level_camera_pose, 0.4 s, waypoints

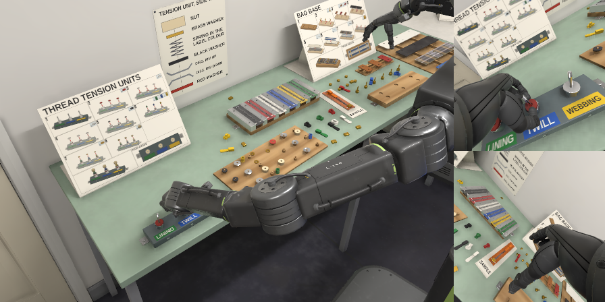R 492 642 1287, 0 100 0, -72 0 69, 81, tips 13 -10 103, 18 89 104, 3 90 105, -11 90 102, -24 88 86. L -166 892 782, 18 97 18, 67 1 -75, 9, tips 14 -23 91, 15 -53 92, 5 -37 56, -8 -35 50, -18 -34 45. Base. Camera 933, -3 65 76, 100 4 0
R623660572500600500428500569081t500500500i500500500m500500500r500500500l500500500 L459723445518597518567501425009t500500500i500500500m500500500r500500500l500500500 B500500500

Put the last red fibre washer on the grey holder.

L459723445518597518567501425016t499504500i499493500m500500503r500501503l500501502
